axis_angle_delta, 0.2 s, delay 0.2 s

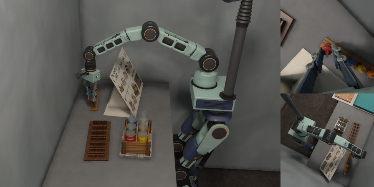R 680 29 88, 0 0 -100, 83 -56 0, 24. Base. Camera 347 1666 1110, 3 -86 -51, -100 -5 4

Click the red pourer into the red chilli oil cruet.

position: -0.2 6.4 6.6; rotation: -0.03 0.04 -1.00 8.1; gripper: 0.1
base: 0.0 0.0 0.0
